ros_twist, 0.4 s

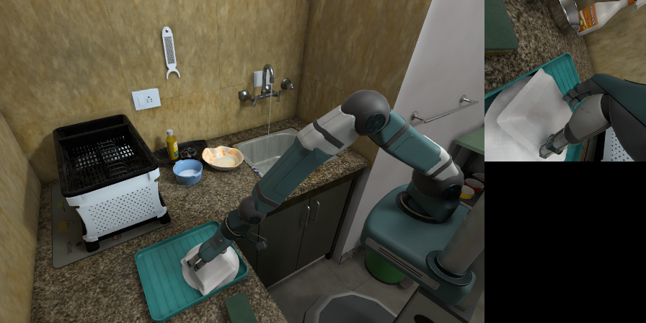R 418 529 59, 41 -5 -91, 6 100 -3, 80, tips 15 0 126, 21 96 126, 4 94 125. Base. Camera -20 775 762, 62 -54 -57, -65 -76 1

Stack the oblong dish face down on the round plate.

twist: {linear: {x: 0.010, y: -0.020, z: 0.001}, angular: {x: 0.08, y: -0.03, z: -0.04}}
gripper: {position: 0.077}
thumb: {thumb_x: 0.000, thumb_y: -0.006, thumb_z: -0.004}
index: {index_x: 0.000, index_y: 0.003, index_z: -0.002}
middle: {middle_x: 0.000, middle_y: 0.001, middle_z: 0.000}
cmd_vel: {linear: {x: 0.000, y: 0.000}, angular: {z: 0.000}}
